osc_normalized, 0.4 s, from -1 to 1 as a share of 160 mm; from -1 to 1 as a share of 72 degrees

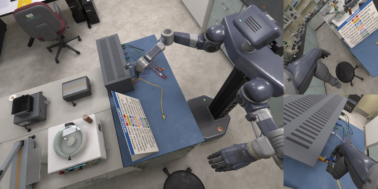R 619 -267 985, 22 20 -96, -2 -98 -21, 1, tips 18 35 106, 19 56 108, 7 45 63, -10 43 55, -22 42 51. L 377 432 1260, 0 0 -100, -100 0 0, 96, tips 15 12 123, 21 -106 124, 4 -106 125, -13 -107 122, -28 -104 102. Base. Camera 639 438 1994, -2 -47 -88, -96 26 -12

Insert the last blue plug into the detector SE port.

[0.087, -0.002, -0.004, 0.000, 0.002, -0.002, 1.00, 0.000, 0.000, 0.000, 0.000, 0.000, 0.000, 0.000, 0.000, 0.000, 0.000, 0.000, 0.000, 0.000, 0.000, 0.000, 0.000, 0.000, 0.000, 0.000, 0.000, 0.000, -1.00, 0.000, 0.000, 0.000, 0.000, 0.000, 0.000, 0.000, 0.000, 0.000, 0.000, 0.000, 0.000, 0.000, 0.000, 0.000, 0.000, 0.000, 0.000]
